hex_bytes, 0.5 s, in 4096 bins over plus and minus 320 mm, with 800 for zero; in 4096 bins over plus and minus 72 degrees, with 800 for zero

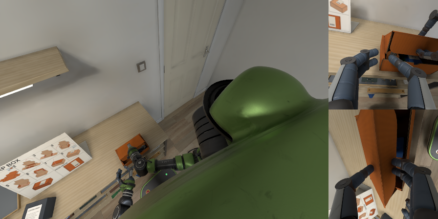R -236 851 216, -31 87 38, 56 49 -67, 37, tips 0 -28 145, 12 25 146, -12 25 146. L -287 866 90, -54 33 78, 80 -9 59, 21, tips 0 20 145, 12 -19 147, -12 -19 146. Base. Camera 1778, 0 82 57, 100 0 0

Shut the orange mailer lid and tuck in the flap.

7FF8568448E6800800D4E80080080280080D802800806803800800800800800800D49800800800800800800800800800800800800
